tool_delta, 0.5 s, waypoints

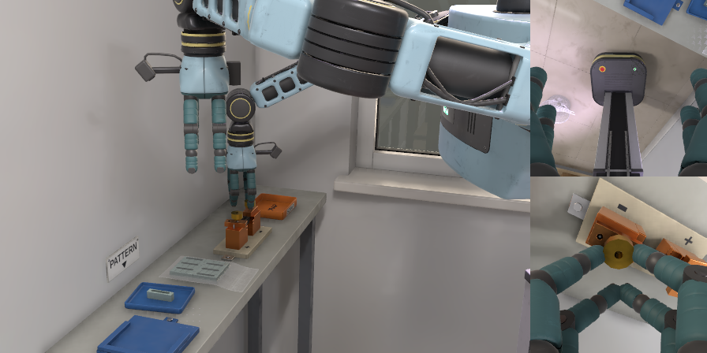R -51 529 1482, 1 100 0, 14 0 -99, 18, tips 18 -17 130, 19 17 131, -19 6 127, -19 -4 127. L -81 258 933, 0 100 0, -8 0 100, 112, tips 19 66 131, 19 -66 131, -19 -66 131, -19 66 131. Base. Camera 618, 0 30 95, 100 -1 0

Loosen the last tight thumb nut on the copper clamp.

R514519500501500355502t500498500i500502500m500502500r500498500 L500500500500500500500 B500500500
